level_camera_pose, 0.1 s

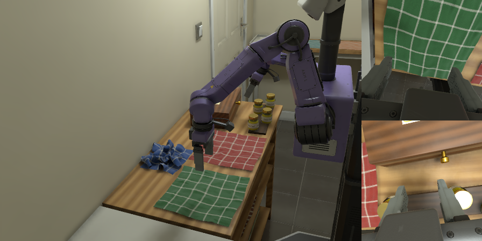R 293 684 1629, -40 91 13, 32 1 95, 51. L 38 668 1026, 0 100 0, 37 0 93, 94. Base. Camera 1642, -3 45 89, 100 7 0
R573671657460591513532501595051 L509667506500600500537500593094 B500500500

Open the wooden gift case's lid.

R575674670453587515532501595051
